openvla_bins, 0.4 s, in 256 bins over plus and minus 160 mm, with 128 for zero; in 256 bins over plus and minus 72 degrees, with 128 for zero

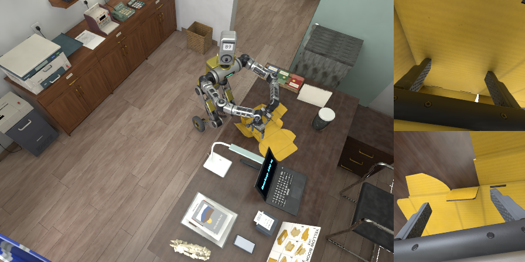R 486 21 1953, 14 68 72, -54 -56 63, 103. L 545 -87 2099, -42 68 60, 55 72 -43, 94. Base. Camera 2540, 0 -51 -86

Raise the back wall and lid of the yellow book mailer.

126 138 165 128 128 129 239 128 128 128 128 128 128 218 128 128 128
